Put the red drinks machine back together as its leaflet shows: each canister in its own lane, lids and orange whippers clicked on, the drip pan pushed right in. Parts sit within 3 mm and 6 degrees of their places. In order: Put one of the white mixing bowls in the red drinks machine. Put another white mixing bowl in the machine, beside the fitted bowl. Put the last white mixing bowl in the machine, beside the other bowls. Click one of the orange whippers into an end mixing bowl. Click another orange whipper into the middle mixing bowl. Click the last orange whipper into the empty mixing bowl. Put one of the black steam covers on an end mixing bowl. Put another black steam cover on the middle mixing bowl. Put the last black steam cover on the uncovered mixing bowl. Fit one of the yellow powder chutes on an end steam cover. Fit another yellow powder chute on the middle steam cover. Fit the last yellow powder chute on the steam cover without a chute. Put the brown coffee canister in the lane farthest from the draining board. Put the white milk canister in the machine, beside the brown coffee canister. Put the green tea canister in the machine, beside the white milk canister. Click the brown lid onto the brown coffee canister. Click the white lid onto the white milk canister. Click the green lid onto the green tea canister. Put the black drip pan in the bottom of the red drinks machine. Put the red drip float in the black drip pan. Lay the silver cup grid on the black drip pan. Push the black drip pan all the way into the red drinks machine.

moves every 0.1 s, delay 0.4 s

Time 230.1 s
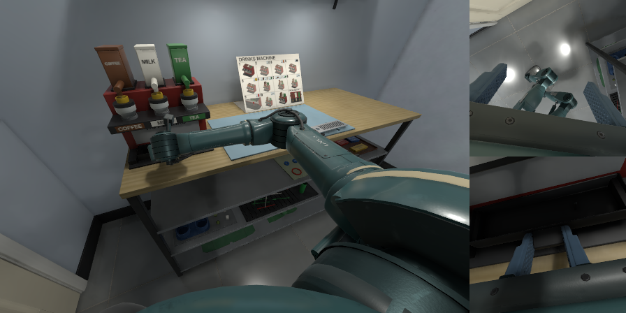C538 R441582368470560574593500537047e532545340 L371544236501600500528500596110e378521169 E466538

R505495489e503494501
R507492485
R508489482
R508485480
R508482480
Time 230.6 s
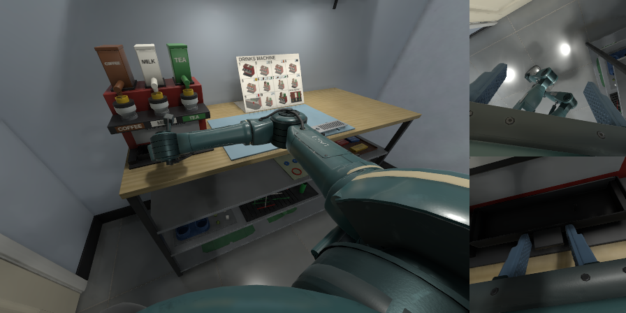C538 R442581367470560574593500537050e532544340 L371544236501600500528500596110e378521169 E466538

R505488487
hold
hold
hold
hold
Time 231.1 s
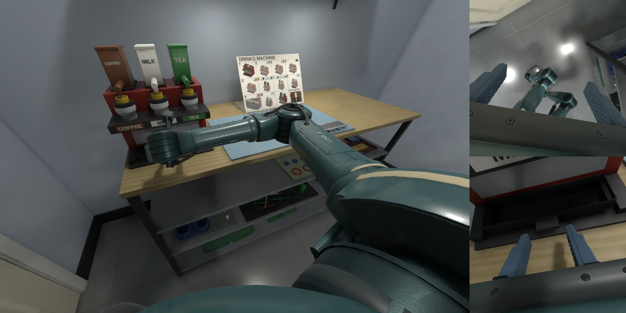C538 R446574357470560574593500537050e533541340 L371544236501600500528500596110e378521169 E466538

hold
R519498513501502500478
R538496526501505500500
R547495533502506501500
R546496533502505500500e546495498
R546496533502505500500
R546495532502505500500
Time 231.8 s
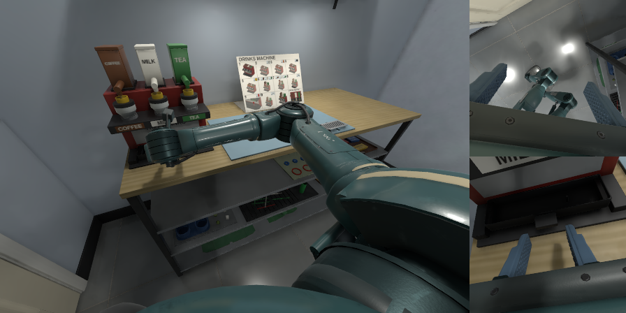C538 R451573360472559575594500535041e541540341 L371545236501600500528500596110e378521169 E466538

R546495532502505500500
R546495532502505500500
R546496532502506500500
R546496531502506500500e533495487
R546496532502505500500
